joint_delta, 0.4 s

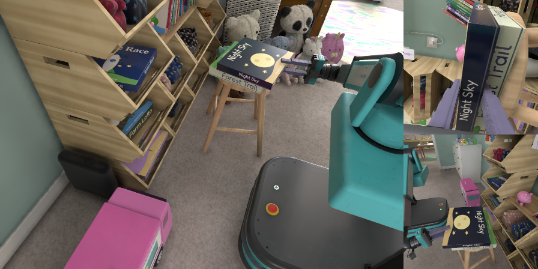R joints 89 60 156 85 -98 -30, 322 -537 509, 98 18 0, 0 0 -100, 34. Torso joints 326. Camera 349 596 1157, 18 -66 -73, -94 -34 7

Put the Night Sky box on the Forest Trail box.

R500501502498496500517
